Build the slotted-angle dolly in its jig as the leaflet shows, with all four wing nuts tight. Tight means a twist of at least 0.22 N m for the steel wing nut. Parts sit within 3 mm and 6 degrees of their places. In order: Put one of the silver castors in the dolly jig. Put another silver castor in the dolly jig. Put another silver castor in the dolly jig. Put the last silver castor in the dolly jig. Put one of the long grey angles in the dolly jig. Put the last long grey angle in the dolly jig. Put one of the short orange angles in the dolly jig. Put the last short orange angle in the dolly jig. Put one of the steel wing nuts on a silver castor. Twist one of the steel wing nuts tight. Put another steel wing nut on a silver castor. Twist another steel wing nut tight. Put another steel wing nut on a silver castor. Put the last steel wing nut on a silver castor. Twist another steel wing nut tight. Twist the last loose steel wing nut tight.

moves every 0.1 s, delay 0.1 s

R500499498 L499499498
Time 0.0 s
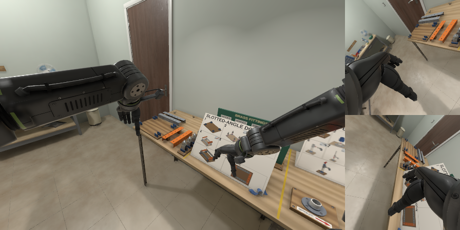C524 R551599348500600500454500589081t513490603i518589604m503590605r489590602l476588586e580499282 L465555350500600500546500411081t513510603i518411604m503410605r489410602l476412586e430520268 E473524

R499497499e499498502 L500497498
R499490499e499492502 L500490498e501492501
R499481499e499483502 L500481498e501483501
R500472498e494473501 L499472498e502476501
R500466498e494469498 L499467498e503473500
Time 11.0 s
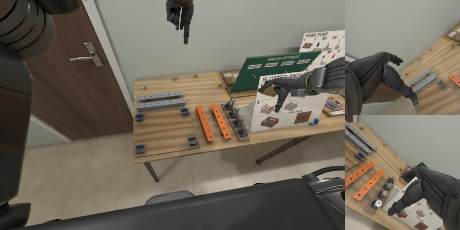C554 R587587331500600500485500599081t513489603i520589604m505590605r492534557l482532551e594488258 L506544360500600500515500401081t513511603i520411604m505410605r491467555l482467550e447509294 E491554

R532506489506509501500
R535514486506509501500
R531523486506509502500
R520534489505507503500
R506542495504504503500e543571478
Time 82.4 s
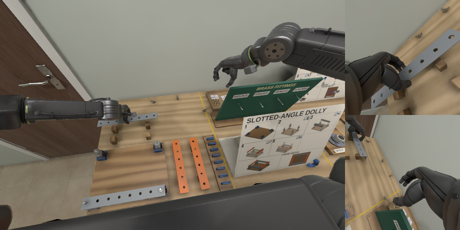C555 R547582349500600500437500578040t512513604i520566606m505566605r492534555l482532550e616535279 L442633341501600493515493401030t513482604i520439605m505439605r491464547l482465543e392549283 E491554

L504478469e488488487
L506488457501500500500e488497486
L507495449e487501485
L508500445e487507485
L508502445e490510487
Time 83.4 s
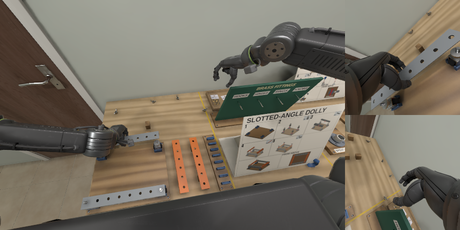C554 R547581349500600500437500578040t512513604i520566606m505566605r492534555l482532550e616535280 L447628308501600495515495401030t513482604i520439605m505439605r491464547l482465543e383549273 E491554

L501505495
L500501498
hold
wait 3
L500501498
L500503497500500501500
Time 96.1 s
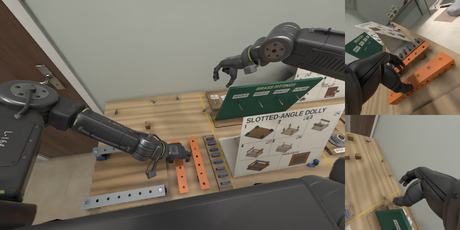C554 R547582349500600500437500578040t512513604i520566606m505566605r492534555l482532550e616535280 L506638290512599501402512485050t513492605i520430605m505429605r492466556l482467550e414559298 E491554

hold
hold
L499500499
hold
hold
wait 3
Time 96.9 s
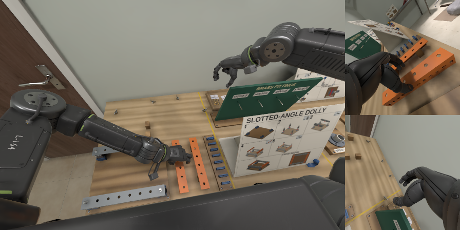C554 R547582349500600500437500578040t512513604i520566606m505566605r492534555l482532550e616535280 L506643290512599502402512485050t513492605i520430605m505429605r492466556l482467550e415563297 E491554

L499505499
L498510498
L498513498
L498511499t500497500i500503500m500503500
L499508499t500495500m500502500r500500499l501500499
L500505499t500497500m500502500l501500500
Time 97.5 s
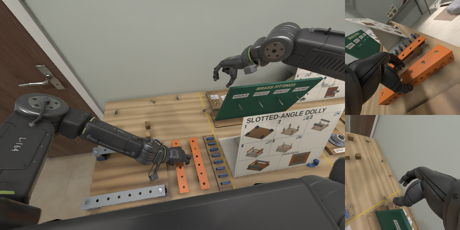C554 R547582349500600500437500578040t512513604i520566606m505566605r492534555l482532550e616535280 L506646290512599502402512485049t513492605i520430605m505430605r492466556l482467550e415567296 E491554

Lt500496500i500502500m500502499
Lt500501500i500500501m500501500
L499500499t500501500i500499500
Lt500496500i500505500m500505500
Lt500489500i500511500m500511500
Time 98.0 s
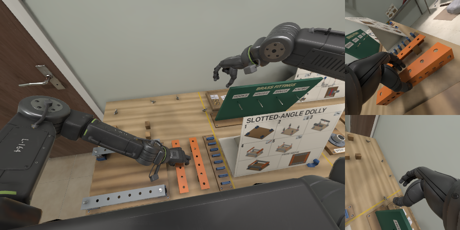C554 R547582349500600500437500578040t512513604i520566606m505566605r492534555l482532550e616535280 L506648290512599502402512485044t513489605i520432606m505432605r492466555l482467550e415568296 E491554

Lt500488500i500512500m500512500
Lt500494500i500506500m500508500
Lt500496499i499501499m500500499l500500499
Lt501491498i499502499m500502498r500500498l500500498
Lt501487497i499504498m500503497
Lr500500497l501500498
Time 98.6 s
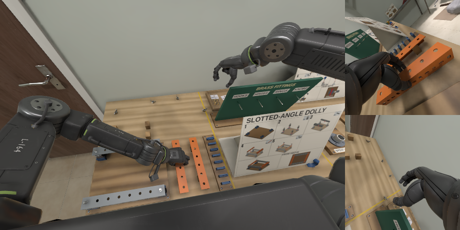C554 R547582349500600500437500578040t512513604i520566606m505566605r492534555l482532550e616535280 L506648290512599502402512485033t513484605i520439606m506439605r492466554l482467549e415568296 E491554

Lt501487497i499508498m499507498l501500498
Lr500500498
Lr500500498l500500498
Li500507499r500500498l500500498
hold
Lr500500498l500500498
Lt501484496i499508498m500507498r500499498l500499498
L499498499t502476493i498512497m500511496l500499499
L499497499t502474492i498513497m500512496l500499499
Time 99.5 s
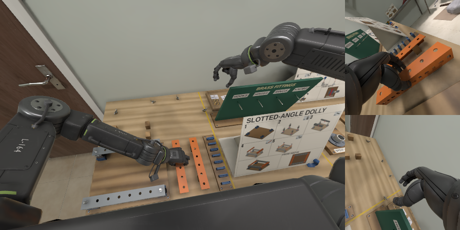C554 R547582349500600500437500578040t512513604i520566606m505566605r492534555l482532550e616535280 L506648290512599502402512485031t513483604i520439605m505439605r492466549l482467544e415568296 E491554

L497494499t502474492r500499499
L496492498i499513497m500512496l500499499
L496493498
hold
L498497499t502474492r499499499
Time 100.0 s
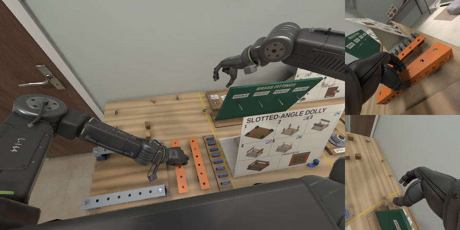C554 R547582349500600500437500578040t512513604i520566606m505566605r492534555l482532550e616535280 L505646290512599502402512485031t513483604i520440605m506440605r492465548l482465543e414566296 E491554

L499498499
hold
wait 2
L499489499e502487504
L499478499
L499466499
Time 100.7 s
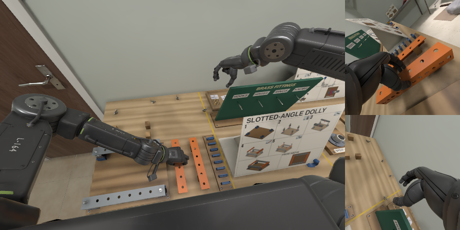C554 R547582349500600500437500578040t512513604i520566606m505566605r492534555l482532550e616535280 L505645290512599502402512485031t512483604i520440605m506440605r491464547l482465543e414565296 E491554

L500460499
L500457499
L498456499
L492459499
L483463500
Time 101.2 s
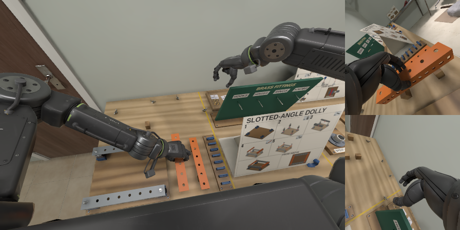C554 R547582349500600500437500578040t512513604i520566606m505566605r492534555l482532550e616535280 L505629290512599502402512485031t512483604i520440605m506440605r491464547l482465543e413551298 E491554

L467474501
L453485503
L442494504500500501500
L439498504
L447500501
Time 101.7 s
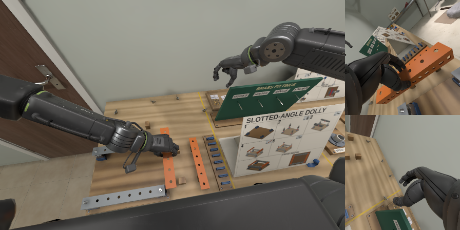C554 R547582349500600500437500578040t512513604i520566606m505566605r492534555l482532550e616535280 L491619291512599502402512485031t512483604i520440605m506440605r491464547l482465543e402536290 E491554

L458501499499500501500t504474492r500499500
L467501499e481492478
L470500499e477500475
L468500498500500502500e469510467
L461500494e464517456
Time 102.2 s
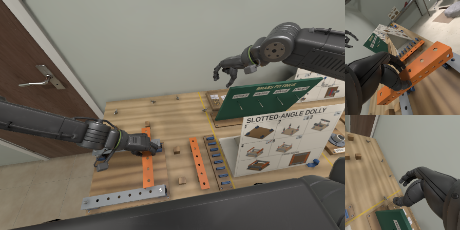C554 R547582349500600500437500578040t512513604i520566606m505566605r492534555l482532550e616535280 L473619292511599502402511485031t514483604i520440605m506440605r491464547l482465543e390530278 E491554

L455500490e457527440
L449500486e456536424
L444500482e462545411
L440501480e472541407
L438501478499500501500t501473492e486533410
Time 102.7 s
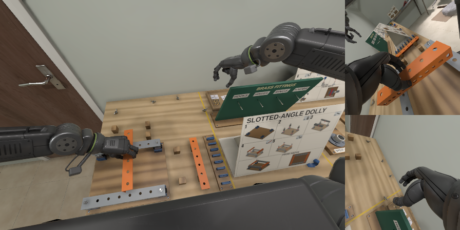C554 R547582349500600500437500578040t512513604i520566606m505566605r492534555l482532550e616535280 L454620289510599502402511485031t514483604i520440605m506440605r491464547l482465543e373542251 E491554

L438501478e495524420
L439501478499500502500e501515431
L443502480e504508446
L449504482
L460511486
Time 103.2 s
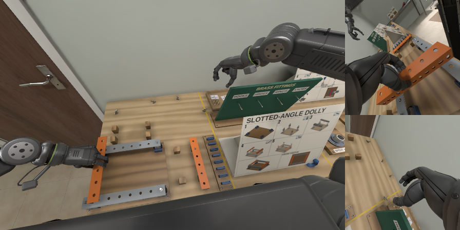C554 R547582350500600500437500578040t512513604i520566606m505566605r492534555l482532550e616535280 L429620281510599502402511485030t513483605i520440605m506440605r491464547l482465543e370553217 E491554

L472519490499500502500
L484524494
L492524497
L497517498
hold
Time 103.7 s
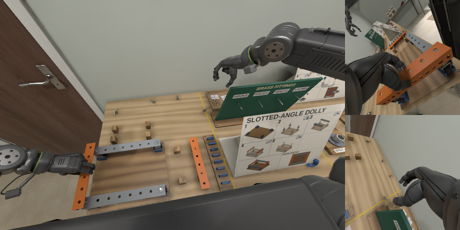C554 R547582350500600500437500578040t512513604i520566606m505566605r492534555l482532550e616535280 L417628277509600502402509485030t513483605i520440605m506440605r491464547l482465543e371553213 E491554

hold
hold
hold
hold
hold
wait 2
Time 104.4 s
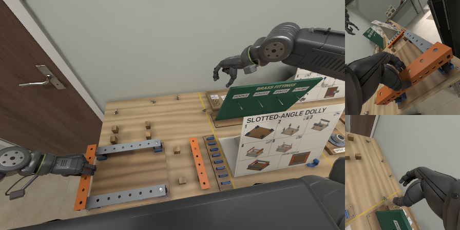C554 R547582350500600500437500578040t512513604i520566606m505566605r492534555l482532550e616535280 L417630277509600501402509485030t513483605i520440605m506440605r491464547l482465543e370553214 E491554

L501499499
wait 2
L502501500
L504503500500500501500
L504505500
L504505500
L503503500500500501500
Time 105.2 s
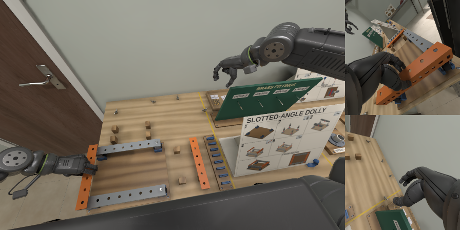C554 R547582350500600500437500578040t512513604i520566606m505566605r492534555l482532550e616535280 L418631277508600501402508484030t513483605i520440605m506440605r491464547l482465543e370553215 E491554

hold
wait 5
L500499499
L500499498
L500501498
L500502498
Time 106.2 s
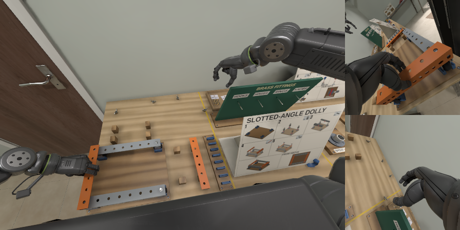C554 R547582350500600500437500578040t512513604i520566606m505566605r492534555l482532550e616535280 L418633277507600501401507484030t513483605i520440605m506440605r491464547l482465543e370553216 E491554

L500504499
L500504499
hold
hold
hold
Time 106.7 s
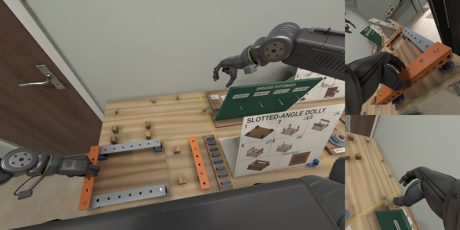C554 R547582350500600500437500578040t512513604i520566606m505566605r492534555l482532550e616535280 L418634277507600501401507484030t513483605i520440605m506440605r491464547l482465543e370553217 E491554

hold
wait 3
L501501499
L501504499
L501505499
L500505500
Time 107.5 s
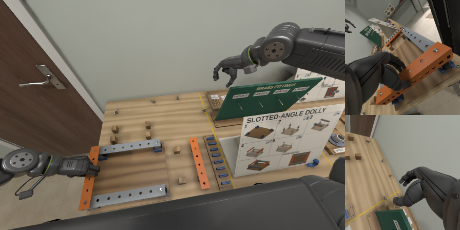C554 R547582350500600500437500578040t512513604i520566606m505566605r492534555l482532550e616535280 L418635277507600501402507484030t513483605i520440605m506440605r491464547l482465543e370553218 E491554

hold
L500501499t501479494i499509498m499508498
Lt500493499i500503500m500503500
Lt500501500i500499500m500499500
Lt500501500i500499500
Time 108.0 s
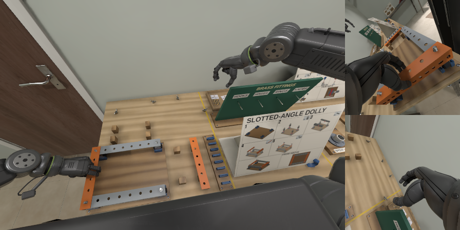C554 R547582350500600500437500578040t512513604i520566606m505566605r492534555l482532550e616535280 L418637277507600501401507484031t513483605i520440605m505439605r491464547l482465543e369553219 E491554

Lt500502500i500498500m500498500
Lt500502500i500498500m500498500
Lt500504500i500496500m500496500
Li500497500m500497500
Lt500502500r500500503l501502502
Lt500499500r500502505l500502505
